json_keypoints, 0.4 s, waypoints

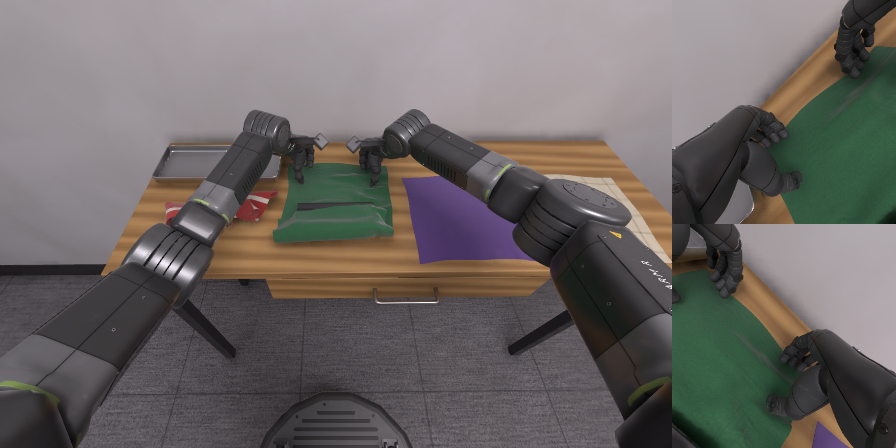R 676 -86 835, 0 6 -100, 97 25 1, 49, tips 15 15 124, 21 78 125, 4 80 125, -13 79 122, -28 80 109. L 685 83 835, 0 -6 -100, -97 24 -2, 51, tips 15 -14 124, 21 -79 125, 4 -80 125, -12 -79 121, -27 -82 110. Base. Head 0 50. Camera 88 0 1377, 61 0 -79, 0 -100 0
{"right": {"points": [676.1, -93.1, 954.6, 642.2, -95.0, 834.3, 709.5, -77.6, 835.2], "thumb": [15.2, 14.7, 124.1], "index": [20.6, 78.3, 125.1], "middle": [4.3, 80.0, 124.7], "ring": [-12.7, 78.9, 121.8], "little": [-27.9, 80.1, 109.0]}, "left": {"points": [684.4, 89.6, 954.7, 650.3, 91.0, 834.4, 718.8, 74.3, 835.5], "thumb": [15.3, -13.9, 124.2], "index": [20.9, -78.7, 125.4], "middle": [3.8, -80.1, 125.2], "ring": [-12.2, -79.4, 121.5], "little": [-27.5, -82.3, 109.6]}, "base": [0.0, 0.0, 0.000], "head": [0.000, 0.872]}

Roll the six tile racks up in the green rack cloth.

{"right": {"points": [669.3, -95.6, 948.1, 639.3, -96.2, 828.3, 695.9, -81.7, 828.3], "thumb": [15.1, 19.8, 124.1], "index": [20.5, 71.4, 125.1], "middle": [4.3, 74.7, 124.6], "ring": [-12.7, 70.2, 121.8], "little": [-27.9, 70.8, 109.1]}, "left": {"points": [677.9, 91.2, 947.8, 648.5, 91.3, 827.9, 704.6, 77.6, 828.0], "thumb": [14.9, -18.9, 124.1], "index": [20.8, -70.6, 125.4], "middle": [3.9, -74.0, 125.0], "ring": [-12.1, -71.2, 121.5], "little": [-27.5, -77.8, 109.6]}, "base": [0.1, 0.0, 0.000], "head": [0.014, 0.865]}
